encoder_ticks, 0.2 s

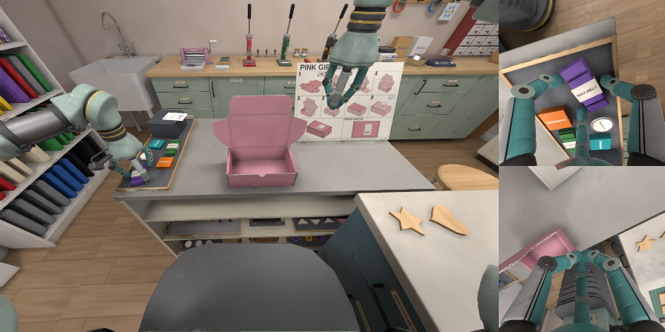R joints 129 30 -112 73 -101 123 -36, 537 -226 1105, 0 0 -100, -85 -53 0, 0, tips 0 -8 147, 6 3 148, -6 3 148. L joints 97 60 -93 97 -123 112 108, 493 371 881, 0 0 -100, -28 96 0, 65, tips 0 40 147, 35 -20 147, -35 -20 147. Torso joints 261. Base. Head 0 45. Camera 107 1 1299, 70 0 -71, 0 -100 0
3513,2394,776,2880,896,3446,1643,0,0,-8,147,6,3,148,-6,3,148,3148,2726,984,3155,649,3318,3273,65,0,40,147,35,-20,147,-35,-20,147,261,0,0,2048,2048,2560

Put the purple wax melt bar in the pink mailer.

3513,2394,776,2880,896,3446,1642,0,0,-4,145,-1,0,144,2,0,144,3147,2726,984,3154,649,3318,3273,56,0,32,147,28,-16,147,-28,-16,147,261,0,0,2048,2047,2560
